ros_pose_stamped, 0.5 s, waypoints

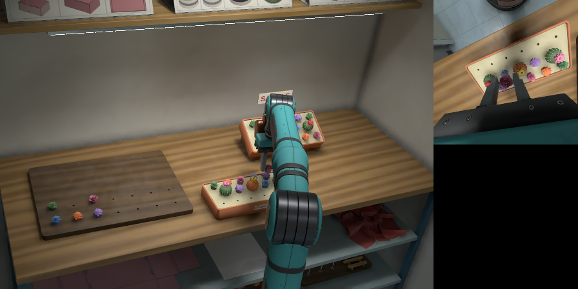R 664 -166 146, 0 1 -100, -1 100 1, 31. Base. Camera -756 440 1190, 81 -24 -54, -22 -97 10
pose: {position: {x: 0.6638, y: -0.1657, z: 0.1465}, orientation: {x: 0.003, y: -1.000, z: -0.003, w: 0.001}}
gripper: {position: 0.0307}
base: {forward: 0.0000, left: 0.0000, turn_left: 0.000}

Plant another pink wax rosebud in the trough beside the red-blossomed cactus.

pose: {position: {x: 0.6577, y: -0.2573, z: 0.0944}, orientation: {x: 0.003, y: -1.000, z: 0.000, w: 0.002}}
gripper: {position: 0.0279}
base: {forward: -0.0001, left: 0.0000, turn_left: 0.000}
